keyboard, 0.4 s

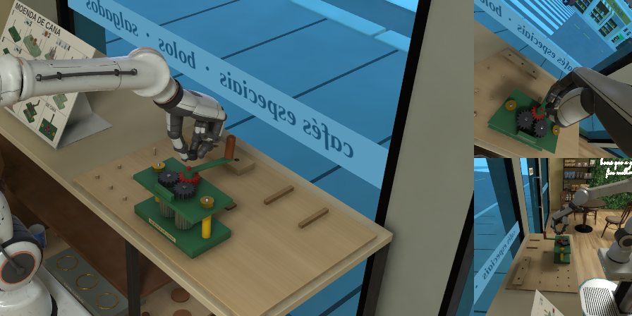R -56 950 1399, 2 100 0, 73 -1 68, 12, tips 22 49 176, 34 82 178, 8 82 178, -14 61 80, -31 59 73. Base. Camera 1176, 3 57 82, 100 -5 0

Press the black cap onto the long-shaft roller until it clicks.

> a6 f16 w1 x12
